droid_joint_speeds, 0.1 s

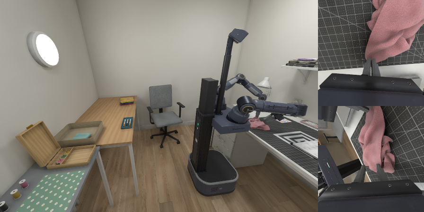R joints 20 86 56 61 -46 92 -26, 482 -56 837, -58 33 -74, 65 -36 -67, 32. L joints 10 67 29 83 -62 55 -50, 537 103 802, 0 0 -100, -99 17 0, 3. Torso joints 550. Base. Camera -722 -1027 1490, 10 92 -39, 99 -12 -3

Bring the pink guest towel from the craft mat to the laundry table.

[0.01, 0.10, -0.07, -0.08, -0.04, -0.06, -0.09, 0.71, 0.00, 0.00, 0.00, 0.00, 0.00, 0.00, 0.00, 1.00, 0.000, 0.000, 0.000, 0.00]
